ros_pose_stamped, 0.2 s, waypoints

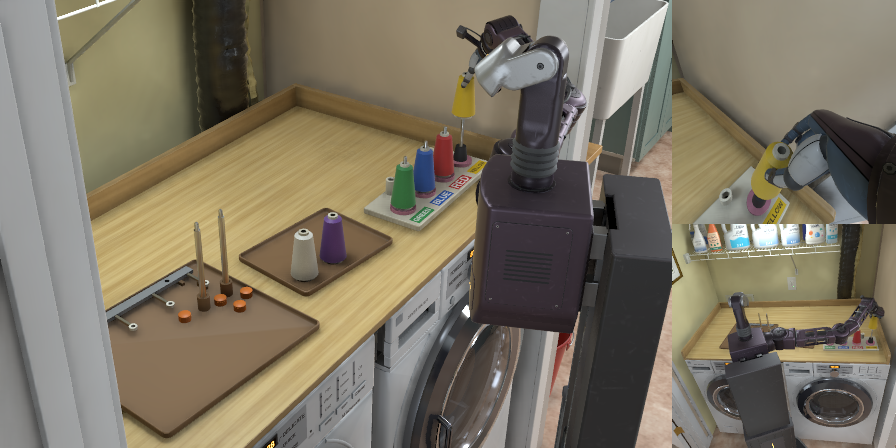R 183 -803 232, 41 -7 -91, -14 -99 1, 20, tips 13 16 105, 14 60 105, 5 38 53, -9 35 47, -18 35 43. Base. Camera 107 1213 1054, 16 -84 -52, -98 -19 0
pose: {position: {x: 0.1834, y: -0.8033, z: 0.2320}, orientation: {x: 0.975, y: -0.066, z: 0.212, w: 0.021}}
gripper: {position: 0.0201}
thumb: {thumb_x: 0.0133, thumb_y: 0.0160, thumb_z: 0.1045}
index: {index_x: 0.0135, index_y: 0.0599, index_z: 0.1052}
middle: {middle_x: 0.0052, middle_y: 0.0375, middle_z: 0.0531}
ring: {ring_x: -0.0088, ring_y: 0.0352, ring_z: 0.0470}
little: {little_x: -0.0184, little_y: 0.0351, little_z: 0.0427}
base: {forward: 0.0000, left: 0.0000, turn_left: 0.000}

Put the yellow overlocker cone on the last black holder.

pose: {position: {x: 0.1832, y: -0.8030, z: 0.2153}, orientation: {x: 0.976, y: -0.066, z: 0.208, w: 0.022}}
gripper: {position: 0.0050}
thumb: {thumb_x: 0.0148, thumb_y: 0.0319, thumb_z: 0.1014}
index: {index_x: 0.0146, index_y: 0.0447, index_z: 0.1009}
middle: {middle_x: 0.0052, middle_y: 0.0375, middle_z: 0.0530}
ring: {ring_x: -0.0090, ring_y: 0.0355, ring_z: 0.0467}
little: {little_x: -0.0178, little_y: 0.0343, little_z: 0.0433}
base: {forward: -0.0001, left: 0.0000, turn_left: 0.000}
